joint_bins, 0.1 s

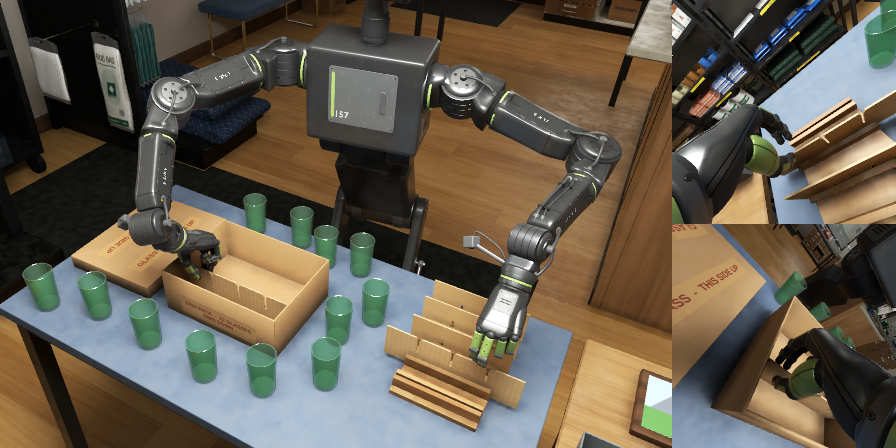R joints 91 30 -125 58 -44 92 24, 480 -247 81, -2 14 -99, -98 18 5, 17, tips 15 31 125, 24 63 125, 6 63 125, -10 40 66, -22 39 59. L joints 60 73 -70 97 68 -42 18, 541 385 127, 4 -1 -100, -98 19 -4, 20, tips 15 -29 124, 23 -64 125, 6 -65 125, -10 -40 66, -21 -39 59. Torso joints 464. Base. Camera 1361 344 981, -77 -24 -60, -33 95 3

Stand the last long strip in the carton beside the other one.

128 128 128 128 128 128 128 44 128 128 128 128 128 128 128 128 128 128 128 128 128 128 128 126 127 127 126 126 131 128 53 128 128 128 128 128 128 128 128 128 128 128 128 128 128 128 128 128 128 128
